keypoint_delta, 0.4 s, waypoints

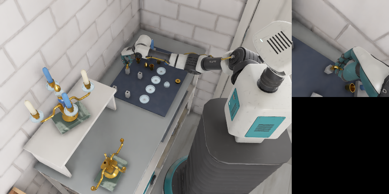R -123 1185 1096, -1 100 -3, -90 0 43, 5, tips 15 36 124, 25 56 126, 6 57 125, -10 41 57, -21 41 52. Base. Camera 1272, -1 82 58, 100 1 0

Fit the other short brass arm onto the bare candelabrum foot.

R498437479499501503507501497t502520492i497489496m500491495r499501499l500501499
